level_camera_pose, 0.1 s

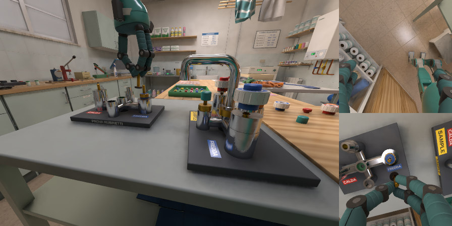R -87 4 334, 3 100 -2, 91 -3 -42, 0, tips 0 -8 145, 12 8 147, -12 3 144. L -421 -108 -172, -1 100 0, 79 0 62, 126, tips 0 75 145, 12 -74 147, -12 -74 147. Base. Head -38 20. Camera 1009, 0 34 94, 100 0 0
R478501334503600498591497458000t500500500i500500500m500500500 L395473207499600500579500562126t500500500i500500500m500500500 B500500500 E500500

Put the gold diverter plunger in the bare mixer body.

R465504331502600499591498458000t500506497i500491496m500499499 L395473207500600500579500562126 E501500
